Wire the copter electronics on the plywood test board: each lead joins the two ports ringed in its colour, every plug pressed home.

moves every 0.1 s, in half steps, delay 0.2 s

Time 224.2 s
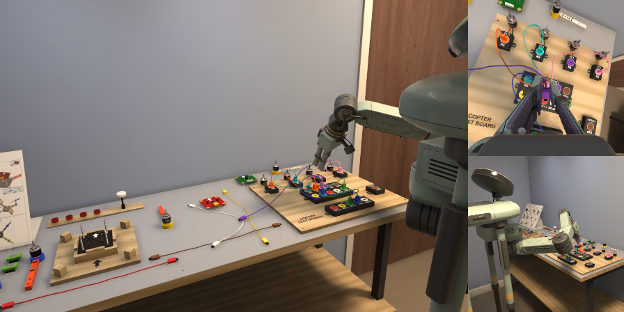C518 R576600527483586548583486554013e667573467

R519558562508524524500
R510554533506514516500
R504540512505506508500e508540491
R499522502e502522497
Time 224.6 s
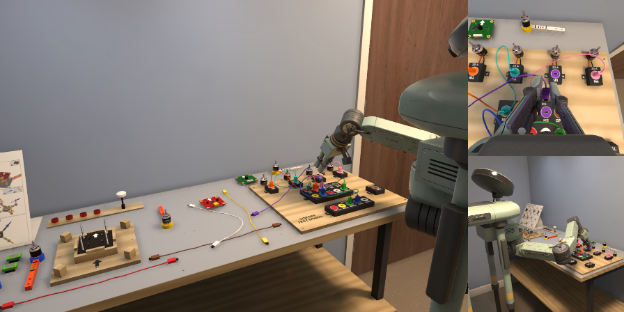C518 R581611541478580556593500538013e671586464

Re500508500
hold
hold
hold
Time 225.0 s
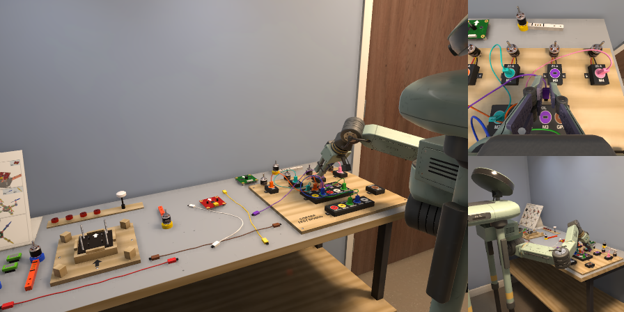C518 R581614541477579557593500537013e671589464

hold
R497500501
hold
hold
hold
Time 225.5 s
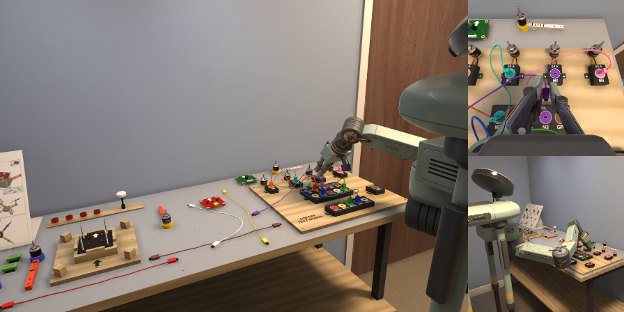C518 R580613541477579557593500537013e671589464

R500522500
R500540500
R501544498
R501528496
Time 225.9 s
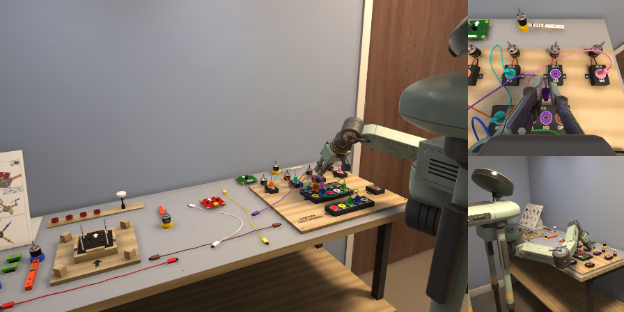C518 R580616541477579557593500537013e671591464

R503508492
R504490491
R506482487497500498500
R507482486489500495500
